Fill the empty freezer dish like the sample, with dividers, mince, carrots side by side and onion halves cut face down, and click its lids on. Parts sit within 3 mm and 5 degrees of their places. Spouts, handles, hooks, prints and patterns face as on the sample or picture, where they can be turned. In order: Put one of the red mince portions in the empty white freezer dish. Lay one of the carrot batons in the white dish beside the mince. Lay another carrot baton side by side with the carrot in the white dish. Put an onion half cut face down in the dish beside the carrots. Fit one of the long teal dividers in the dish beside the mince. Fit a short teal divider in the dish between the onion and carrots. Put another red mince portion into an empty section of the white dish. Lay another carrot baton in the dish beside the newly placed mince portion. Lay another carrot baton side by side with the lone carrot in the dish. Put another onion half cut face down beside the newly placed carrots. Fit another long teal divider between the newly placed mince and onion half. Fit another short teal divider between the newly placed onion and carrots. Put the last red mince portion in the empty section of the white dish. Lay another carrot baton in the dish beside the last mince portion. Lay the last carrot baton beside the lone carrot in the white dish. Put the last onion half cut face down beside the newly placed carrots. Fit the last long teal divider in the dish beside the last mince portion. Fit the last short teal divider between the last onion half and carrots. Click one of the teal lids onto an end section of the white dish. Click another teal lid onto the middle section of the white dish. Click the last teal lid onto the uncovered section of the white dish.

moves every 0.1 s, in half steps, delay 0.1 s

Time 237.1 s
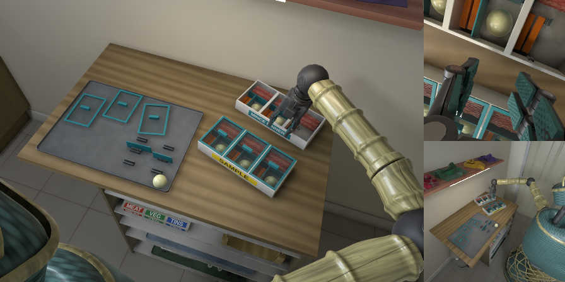C554 R567717422486599507582516446057e610655304

R398498461491478500500
R398498461491478500500e488492526
R397498460493480501500
R399502459491480500500
R399500459491478500500
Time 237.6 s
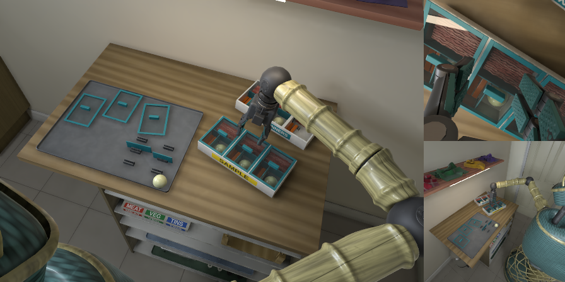C554 R540716412487599497592511462063e607651310

R398498461491478500500e477486542
R398498461492480498500e475490546
R400500462492480498500
R400500462492478498500
R398500461492478498500e460480558
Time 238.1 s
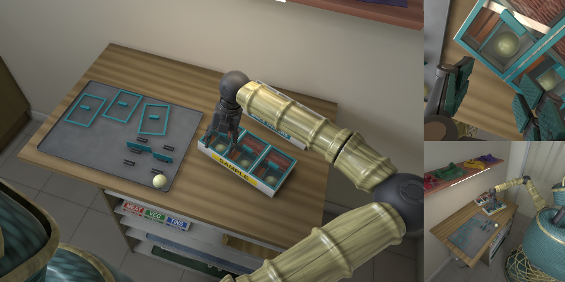C554 R513716401491599488598507480063e600646321

R398500461494480499500e457484559
R403502461494480499500e454486559
R403504461493480496500e447482565
R402508463493480496500e441484568
R410514465493480496500e441486563
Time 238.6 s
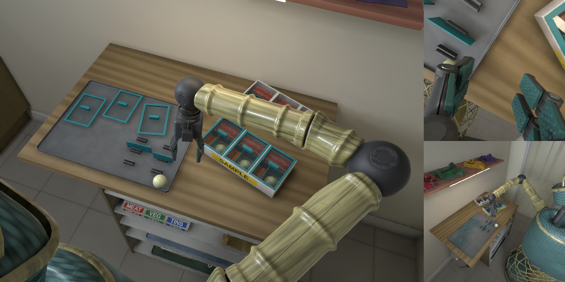C554 R487717390497598481600503499063e588641337

R423518470495480497500e444494558
R444518477496484498500
R461518484496490500500
R480510491497496501500
R492504498
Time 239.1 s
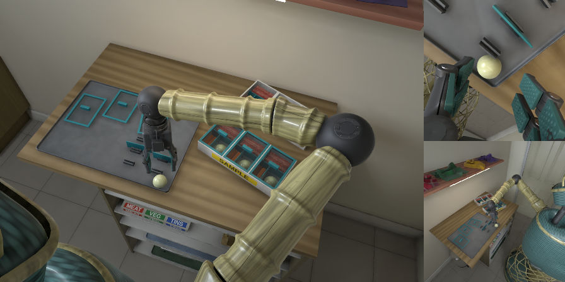C554 R469721383503597476599500514063e574639351

hold
hold
hold
hold
R500498500500500500485
hold
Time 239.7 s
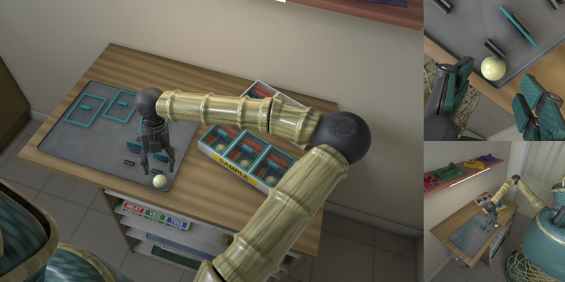C554 R468722383503597476599500515063e573639352

R500500500
hold
R499508497500498500500
R496522495500494500500
R495534493500492500500e496520512
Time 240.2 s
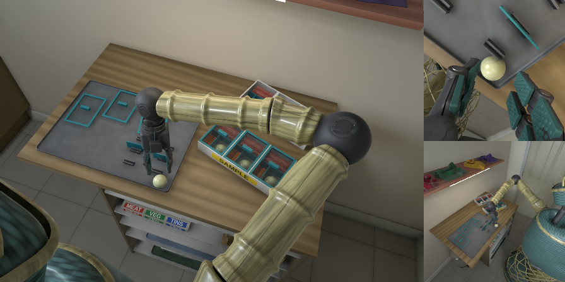C554 R468722383503597476599501515048e573639352

R499540490e500524509
R501538489e501522507
R500534491e502516505
R499526493e500512504
R500516496e502508501
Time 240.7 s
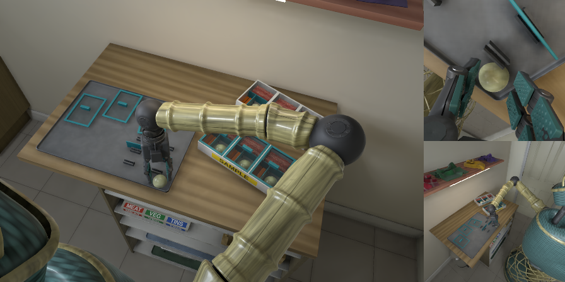C554 R467732380504597476598500519048e573644354

R501506498
hold
R498500499
hold
hold
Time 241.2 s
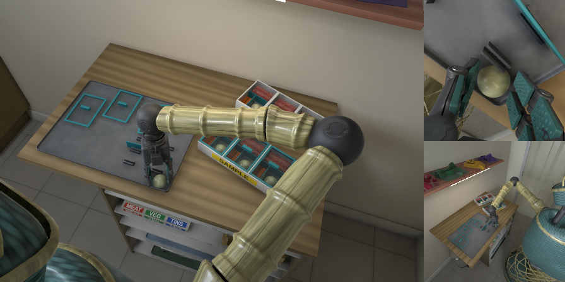C554 R467735380504597476598501519048e573645354

R500500500500500500485
hold
hold
hold
hold
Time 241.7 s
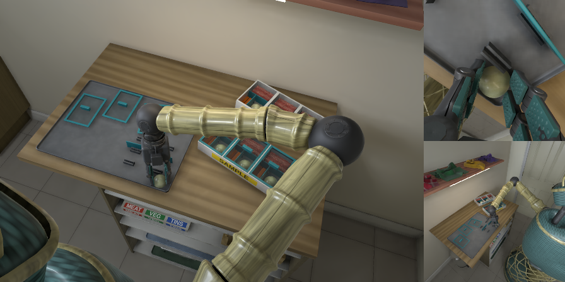C554 R467735380504597476598501519036e573645354

hold
R500478500
R502456501
R510434503e511472479
R525426509e521474470
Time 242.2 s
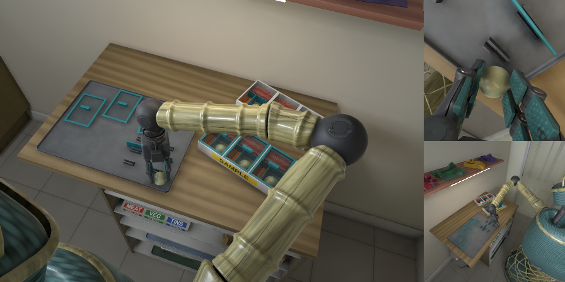C554 R468728380504597476598501519035e573642353

R554434522500498500500e534480457
R580450532500496500500e546494448
R597466539502490501500e554506443
R601480541502486501500e553512444
R602490542502486501500e548518449
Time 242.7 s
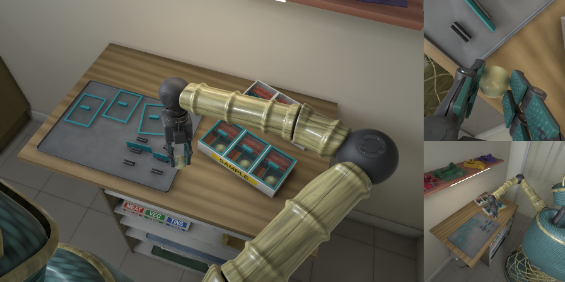C554 R487714387504597477597501524035e584639341

R602496542501486503500e545520450
R606500544503484504500e540520451
R605502541504484502500e535520456
R605502541502484501500e530520462
R602502542502486501500e525518466
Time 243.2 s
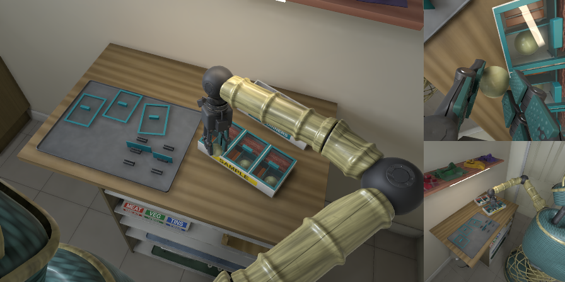C554 R515713399504598479593504537035e596645327

R602502542502486501500e523520469
R604500543502484501500e519514474
R602502542502484501500e518516476
R604502543504486502500
R604500543504486502500
